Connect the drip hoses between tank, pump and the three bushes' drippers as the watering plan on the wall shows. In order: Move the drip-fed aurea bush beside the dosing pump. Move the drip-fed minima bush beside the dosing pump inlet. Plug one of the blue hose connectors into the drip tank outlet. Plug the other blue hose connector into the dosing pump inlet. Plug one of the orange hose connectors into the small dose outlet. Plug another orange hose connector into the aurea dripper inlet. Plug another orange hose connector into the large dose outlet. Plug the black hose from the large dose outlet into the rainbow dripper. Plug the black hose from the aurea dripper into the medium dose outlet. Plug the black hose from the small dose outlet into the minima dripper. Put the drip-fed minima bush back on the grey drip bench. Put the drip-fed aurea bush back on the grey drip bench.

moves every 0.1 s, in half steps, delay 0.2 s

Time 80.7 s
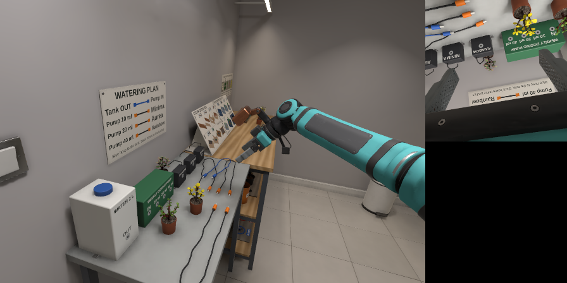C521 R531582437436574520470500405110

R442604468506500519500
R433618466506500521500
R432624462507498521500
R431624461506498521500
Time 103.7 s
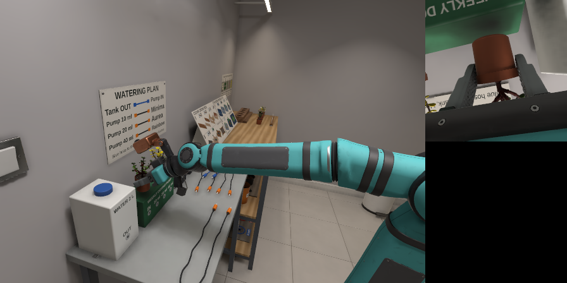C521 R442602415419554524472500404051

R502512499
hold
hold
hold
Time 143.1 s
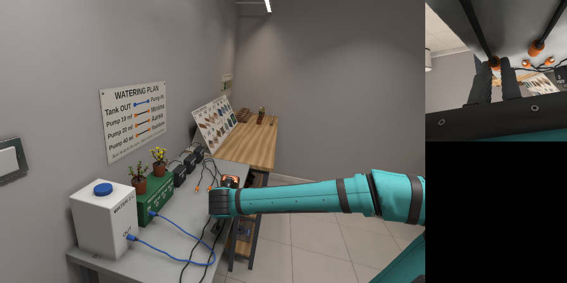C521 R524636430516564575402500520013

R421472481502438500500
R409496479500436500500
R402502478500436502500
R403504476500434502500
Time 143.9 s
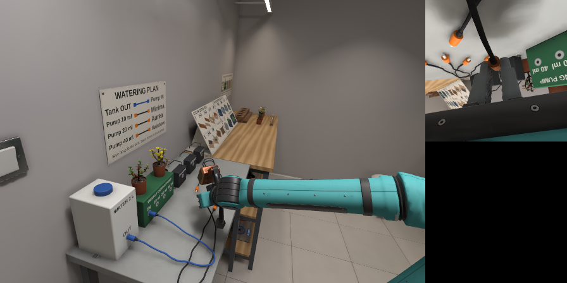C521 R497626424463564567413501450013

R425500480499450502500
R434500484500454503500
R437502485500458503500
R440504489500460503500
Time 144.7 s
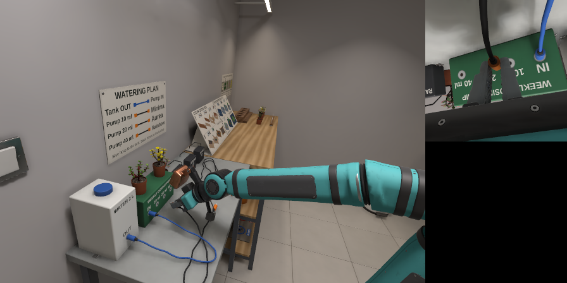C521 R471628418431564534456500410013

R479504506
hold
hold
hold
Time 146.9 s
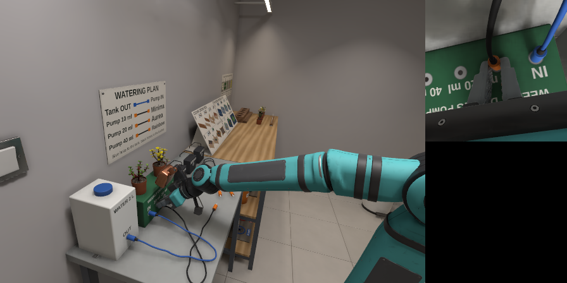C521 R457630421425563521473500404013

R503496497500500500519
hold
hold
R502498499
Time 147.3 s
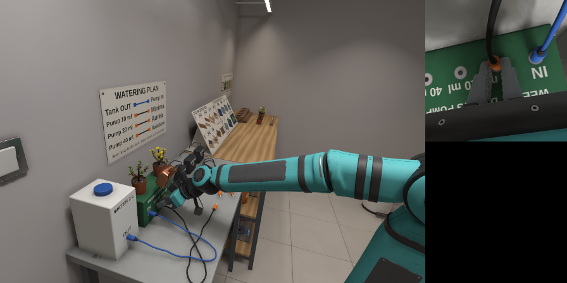C521 R457630421425563521473500404025

R504496499
R519480495
R540462493500496500500
R564458507500480500500
R581466523499464498516
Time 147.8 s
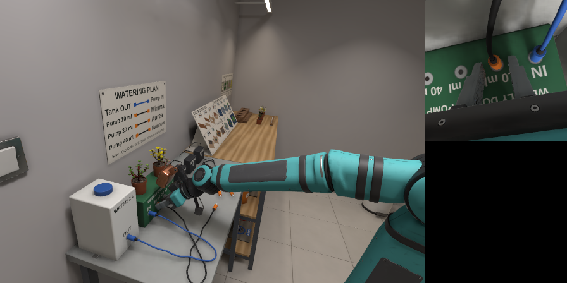C521 R458630420425563521473500404032

R587480539499450496500
R588488548499442496500
R587494552500438496500
R588498554500436496500
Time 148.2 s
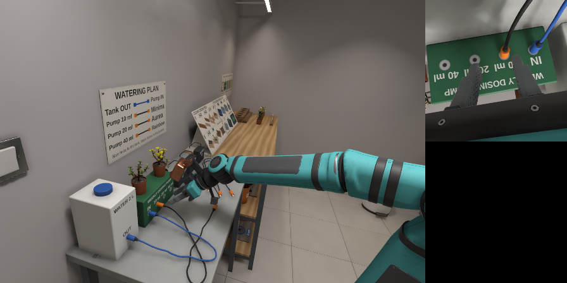C521 R471624423423564507491500400048

R589498555501436494500
R591500554501438494500
R590502554502438494500
R590504554502438494500
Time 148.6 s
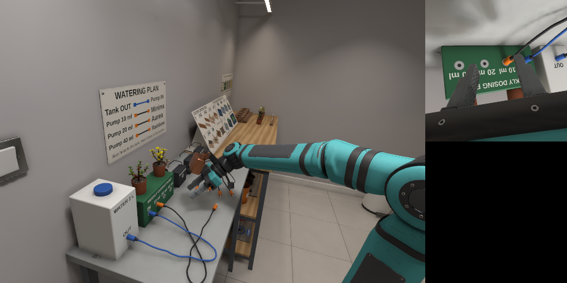C521 R486623432428566479529501404048

R591506554503436495500
R591506554502436494500
R592508555501436496500
R591508555501436496500
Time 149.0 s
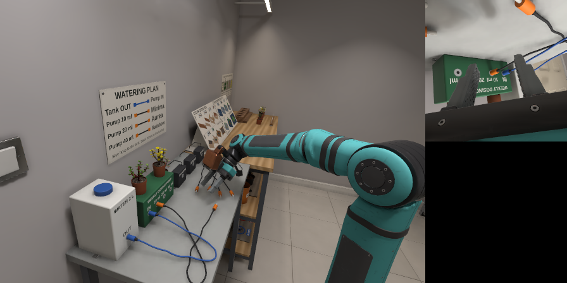C521 R502624442442568455562501422048

R591508554503438495500
R587508551504440495500
R573506544502450496500
R557504533501460497500
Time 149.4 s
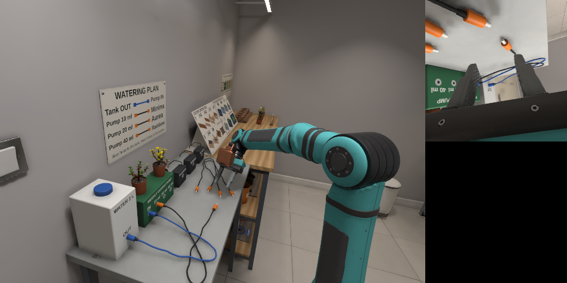C521 R518626452464570438587501451048

R535502519501476497500
hold
hold
hold
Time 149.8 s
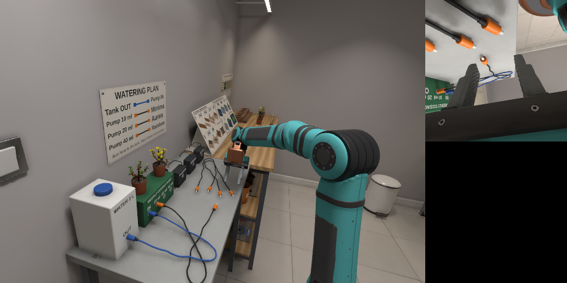C521 R529627458481571433596500473048

R501510498508490498484
R501522498514480499500
R501538496516474498500
R502548498514476499500
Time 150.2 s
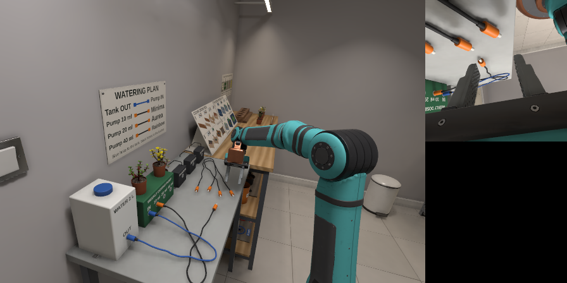C521 R530628459484572433597500477038

R504552499510484499500
R502550500
R502534498
hold
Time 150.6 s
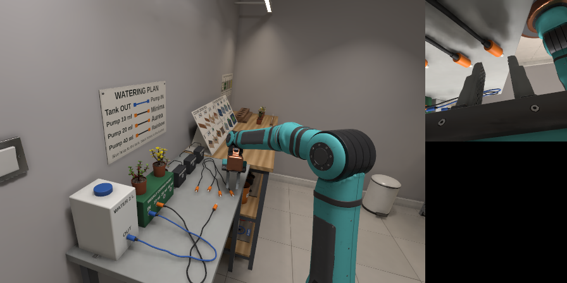C521 R530636459494578438600500491032

hold
hold
R502498500500500500468
hold
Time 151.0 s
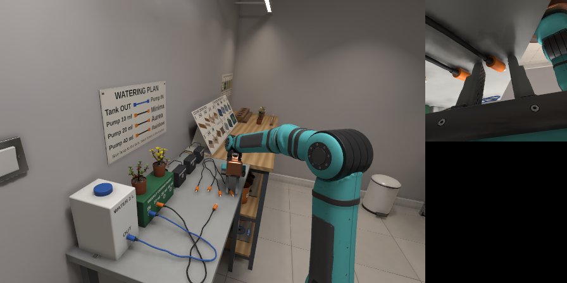C521 R530640459495579438600500492032

hold
hold
R502492498502502500500
R502470498502510500500
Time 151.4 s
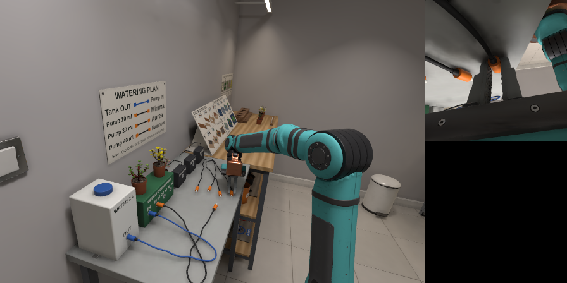C521 R530640459495579438600500492014

R500442502500522500500
R496422519500538502500
R488422542500550502500
R480446571500558500500
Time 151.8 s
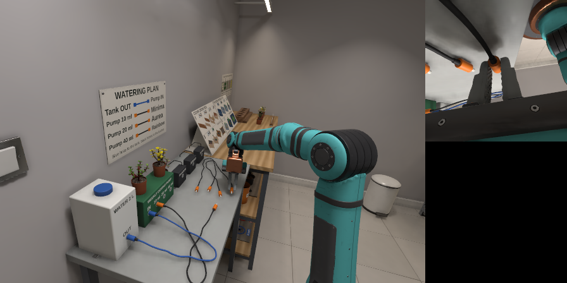C521 R529634460490579439599500484014

R474472597500562500500
R471492612500564500500
R470496617501566502500
R470498617501566502500
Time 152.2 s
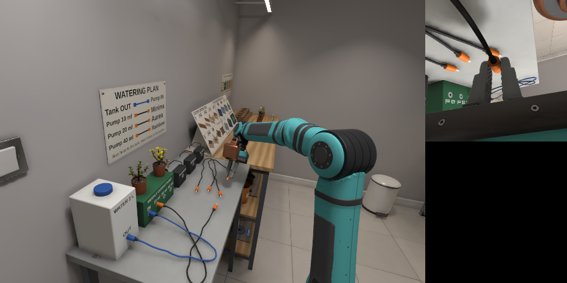C521 R525626473470579446587499450014

R470498616501566502500
R470498618501566501500
R471498619503566503500
R471498618503566502500
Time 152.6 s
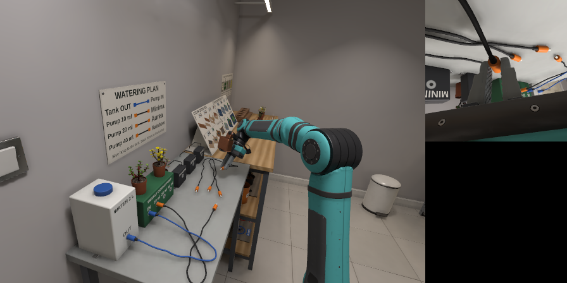C521 R520626494451579462560499420014

R471498618504566502500
R471498618502564501500
R472498613502562501500
R473500599502556500500
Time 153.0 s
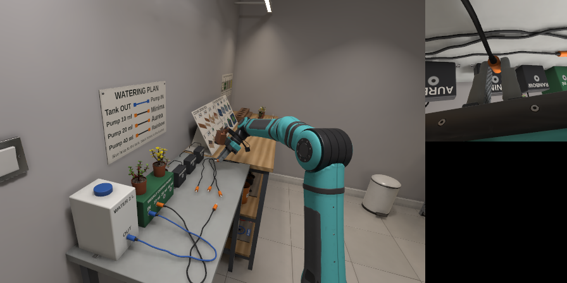C521 R514626516440579485524499403014

R470504579504548500500
R461510559504540500500
R451518545502536502500
R445522533502530502500
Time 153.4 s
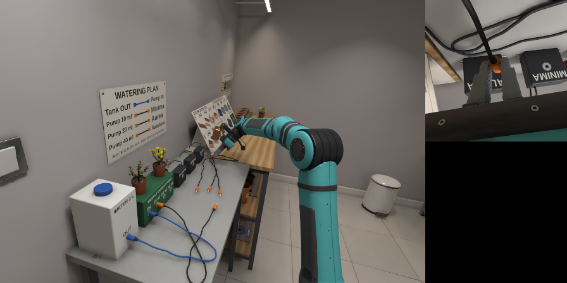C521 R510626532438579503494499400014

R449522523502524502500
R467514509502514502500
R486506504
R498498499
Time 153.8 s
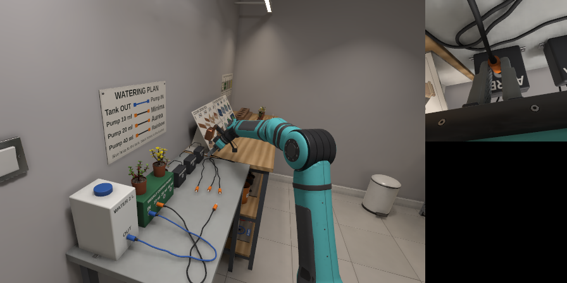C521 R501630539440578515475499403014

hold
hold
hold
hold
hold
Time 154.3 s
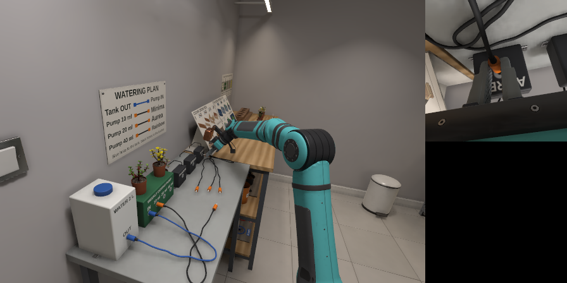C521 R499631539440578517472500404014

hold
R498496499501504504500
R494498500502506508500
R490498501
R490498501
R489496504
R486496502
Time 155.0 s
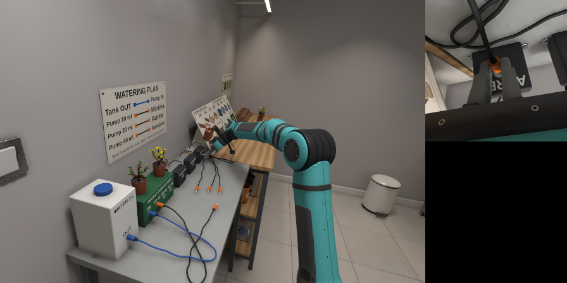C521 R497631540438576519470500405014

R486496502
R484496503
R482496504
R482496504
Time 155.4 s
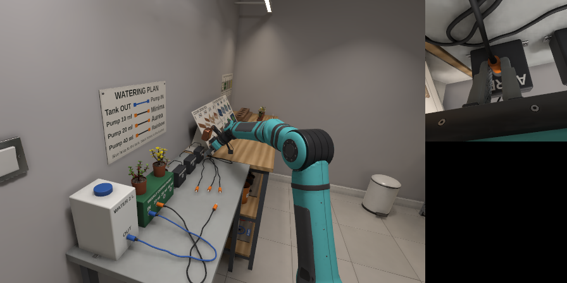C521 R495631540438576520470500405014

R483496505501500504500
R489496504
R500496500
R504496499
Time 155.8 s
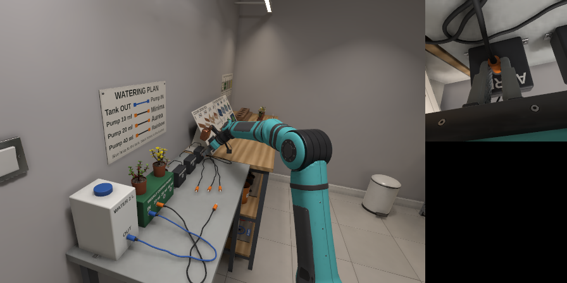C521 R493631541439577519470500405014

R505496496
R503496497
hold
hold
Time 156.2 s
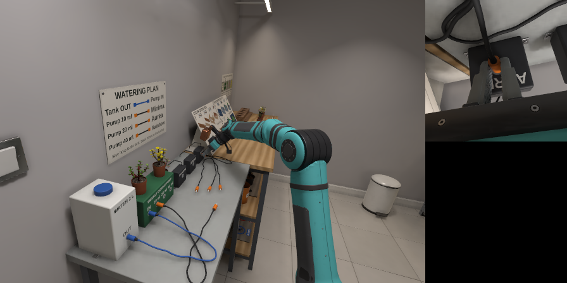C521 R493631541438576520470500405014

hold
hold
R503496497501500502518
hold
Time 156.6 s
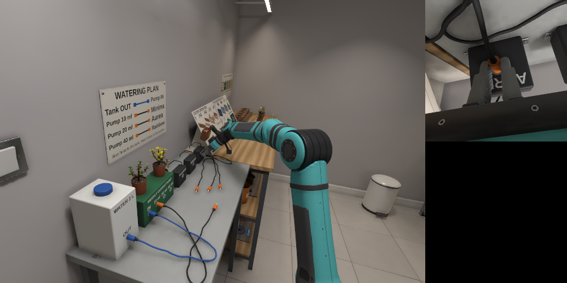C521 R493631541438576520469500405014

hold
hold
R510488497
R524470490500498500500
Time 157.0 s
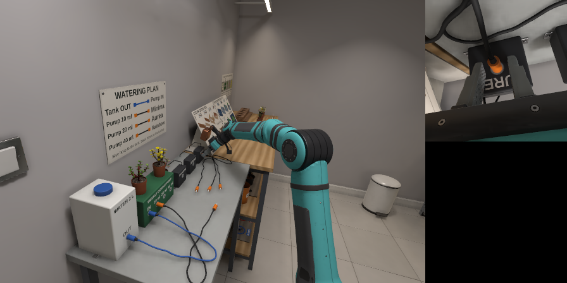C521 R494631540437575520469500405032

R533456473500490500500
R528458443501472502500
R513470417501454504516
R498484402501442506500
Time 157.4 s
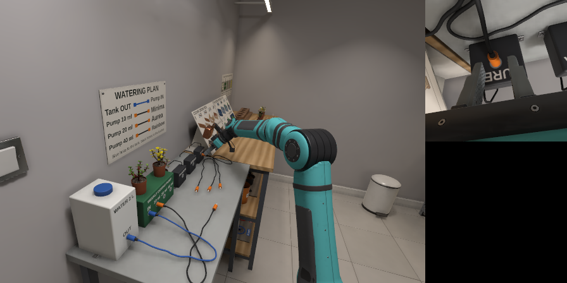C521 R497627539437575519471500404032

R491492398499438506500
R488494397498436506500
R488496396498436506500
R486498396497436506500
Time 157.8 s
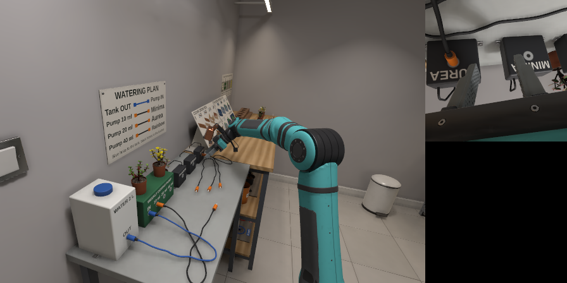C521 R497624521432573496507501400048

R488498395497436505500
R487500397494436504500
R488502397493434506500
R488506397494434506500
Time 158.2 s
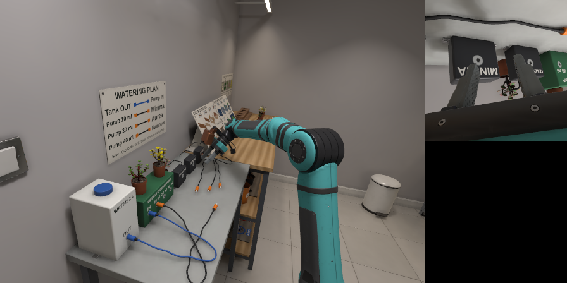C521 R495624505435571473540501408048

R489506396494434505500
R490506397495436503500
R491506398494436503500
R490508401494438502500
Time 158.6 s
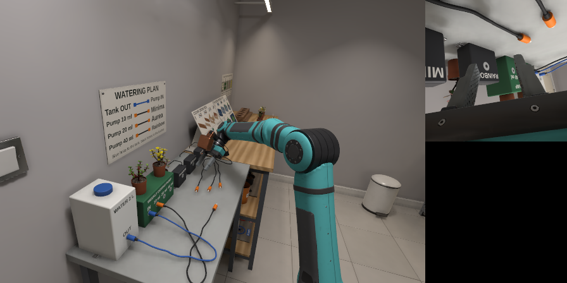C521 R492625485451568445575501434048

R492506410494442502500
R493504425494452501500
R496502448496466500500
R499500471
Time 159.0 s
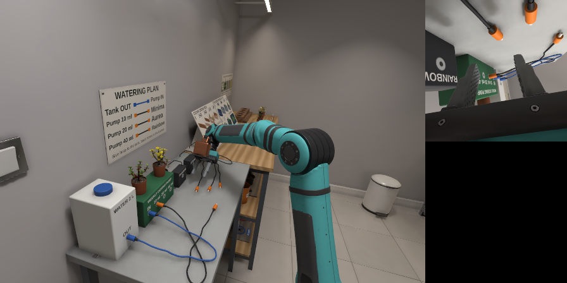C521 R490626468474566429594501466048

R501498487498492501500
hold
hold
hold
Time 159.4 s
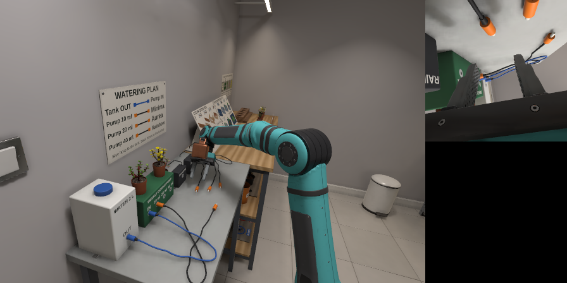C521 R490627463482564426597500476048

R501516498500500500484
R502534500
R502548500
R502550500
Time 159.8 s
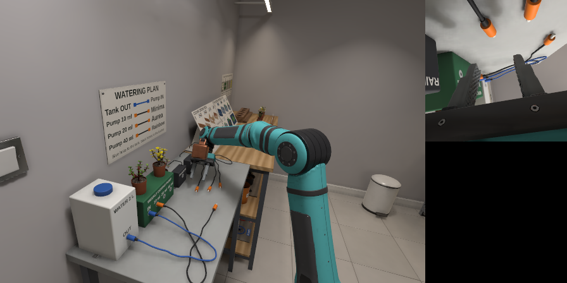C521 R490628463482564425597500477036

R501546498
R502538500
R501524498
hold
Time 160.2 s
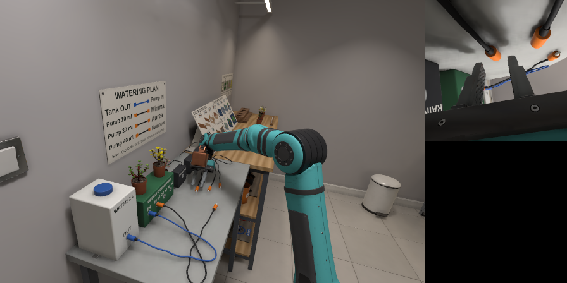C521 R490637463482564425597500477032

hold
hold
R502496500500500500468
hold
hold
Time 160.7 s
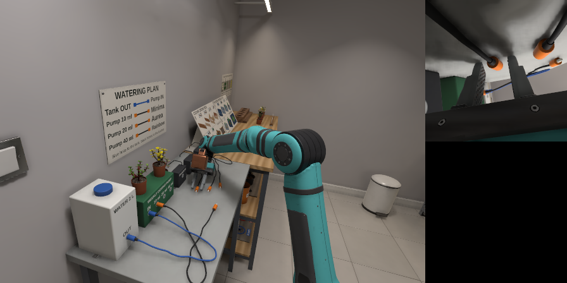C521 R490640463482564425597500477032

hold
R501494498500502500500
R501470498500510500500
R500444498500522500500
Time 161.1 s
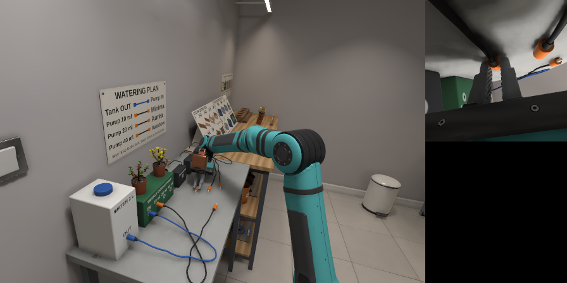C521 R490640463482564425597500477013

R498422492502538499500
R493422483500552500500
R488444473501560502500
R482474466501564502500
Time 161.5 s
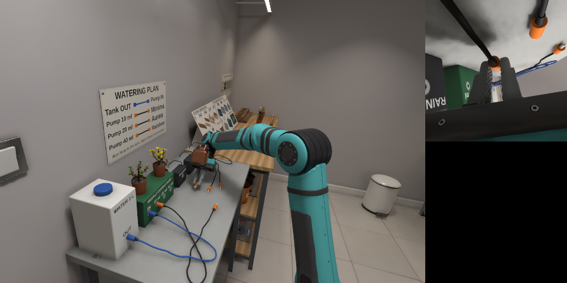C521 R489632463474564428594499465013

R480494463501566502500
R480500463500566500500
R481502461501566501500
R483502460501566501500
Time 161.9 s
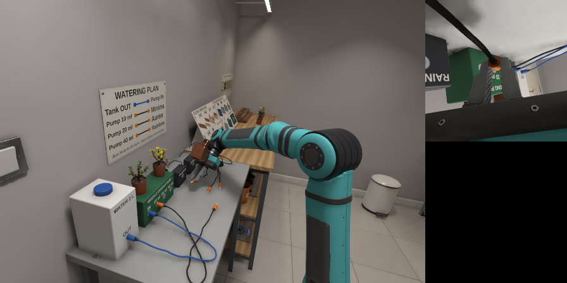C521 R486626458449564443574500433013

R483502460502566501500
R483502462502566501500
R483504461502566501500
R485502463502566501500
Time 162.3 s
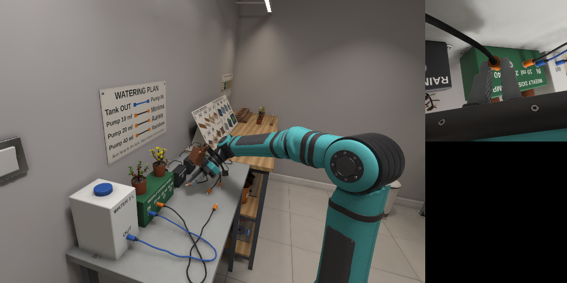C521 R483626451430564467542500409013

R485502468502558500500
R485502474502550500500
R479506485500544500500
R470510493500540500500
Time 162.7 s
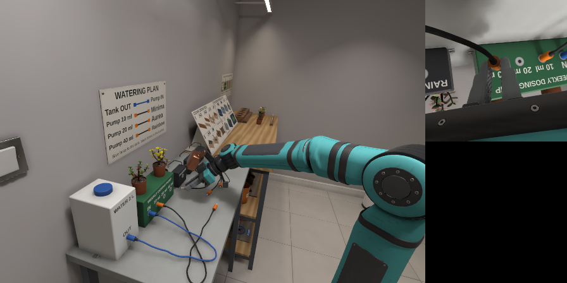C521 R480627446423564493508500400013

R464512501500534502500
R462514506502528502500
R475508507502518502500
hold
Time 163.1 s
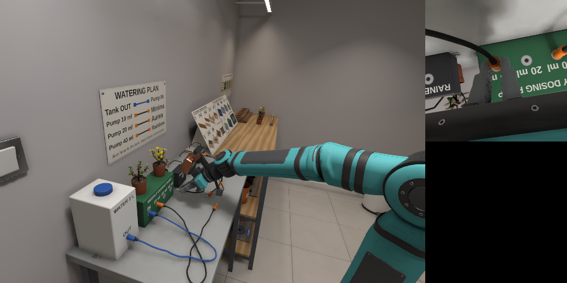C521 R474629444425564516479499402013

R500498500
hold
hold
hold
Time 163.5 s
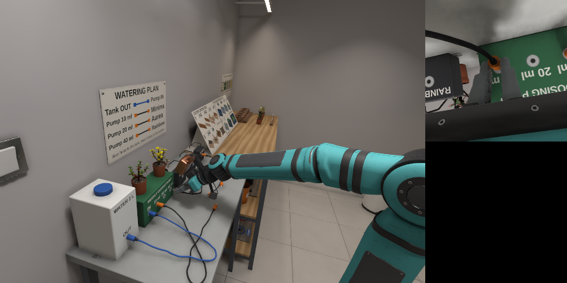C521 R471630445426563522471500404013

hold
R502498499
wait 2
R496498501501500502500
R490498503501500504500
R487498504
R487496504
R487496504
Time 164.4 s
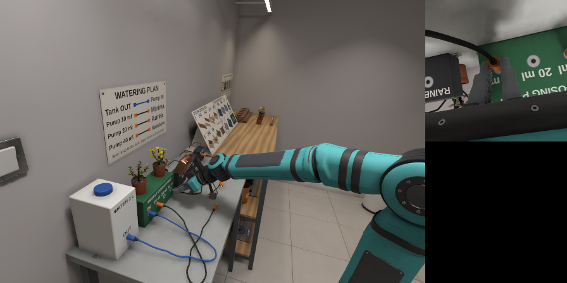C521 R470631445425563522471500404013

R486496502
R486498502
R483498505
R481498506
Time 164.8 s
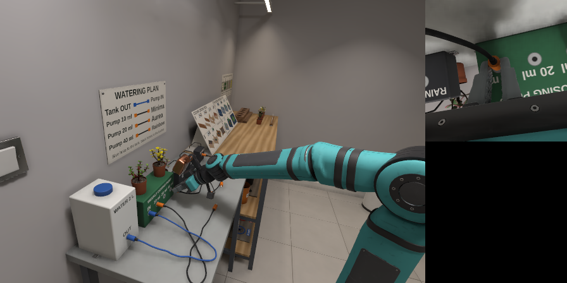C521 R467631446425562522472500404013

R481498506
hold
R490498503
R498498501
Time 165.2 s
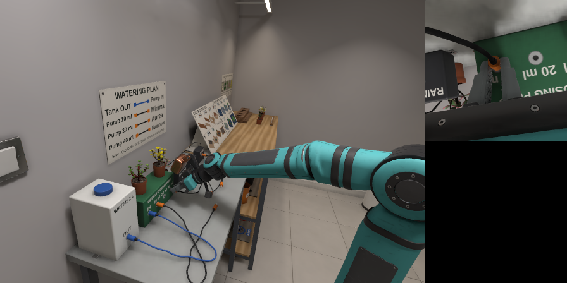C521 R465630446426563522472500404013

R504498499
R506498498
hold
R504498499
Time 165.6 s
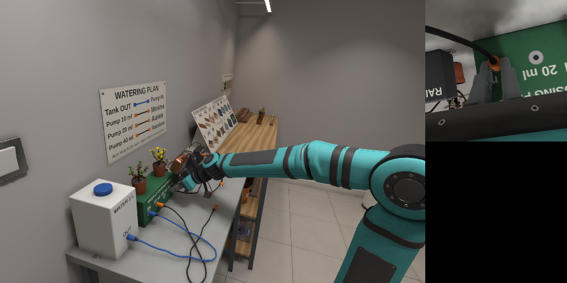C521 R465631446425563522472500404013

hold
hold
R504498499500500500519
hold
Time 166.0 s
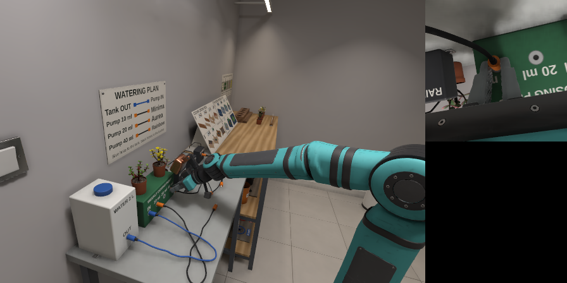C521 R465631446425562522472500404013

hold
hold
R511486495
R531466491
R552452491500488500500
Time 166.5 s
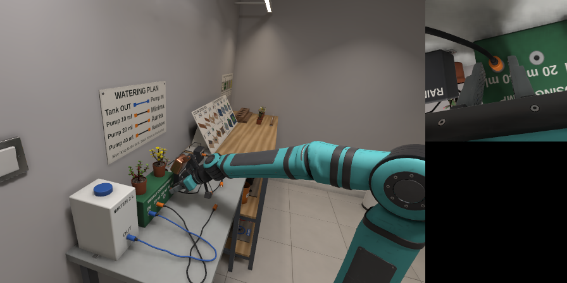C521 R465631447425562522472500404032

R566454497500466500500
R569464508499448498540
R567474516500438498540
R565478518500434498529
